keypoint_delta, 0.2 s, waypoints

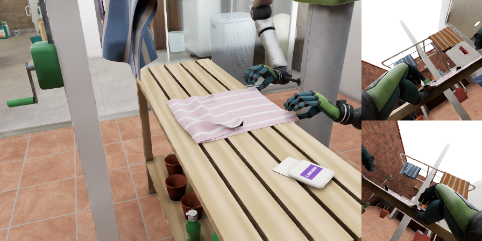R 257 480 1204, -69 38 -61, -29 -93 -25, 26, tips 15 27 125, 21 68 125, 4 67 126, -12 68 122, -28 70 109. L 328 475 967, -92 38 6, 38 93 -2, 28, tips 15 -25 124, 21 -69 126, 4 -68 125, -12 -69 121, -28 -70 109. Camera 1217, -2 45 89, 100 5 0

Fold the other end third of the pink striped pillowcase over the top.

R501502502495486495504515503t500508500i500492500m500490500r500490500l500492500 L502502500494489501505515500t500493500i500508500m500508500r500506500l500508500
